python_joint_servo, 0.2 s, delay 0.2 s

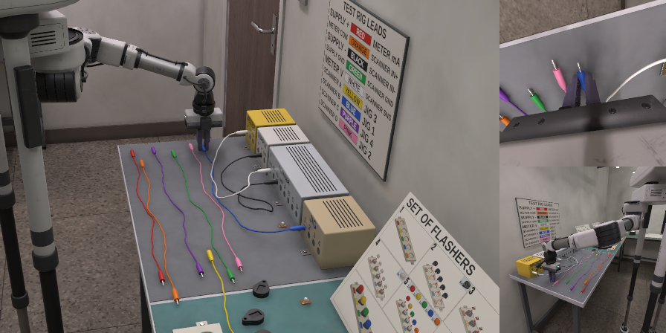R joints -64 86 107 96 -84 -74 -103, 735 146 12, 0 0 -100, 94 -35 0, 10. Torso joints 676. Base. Camera -254 -1430 946, 53 71 -47, 82 -58 5
arm.servo_j([-1.114, 1.500, 1.863, 1.673, -1.465, -1.288, -1.803])
arm.gripper.move(0.010)
torso.move(0.676)
base.move(0.000, 0.000, 0.000)

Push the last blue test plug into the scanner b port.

arm.servo_j([-1.123, 1.531, 1.822, 1.712, -1.491, -1.324, -1.805])
arm.gripper.move(0.000)
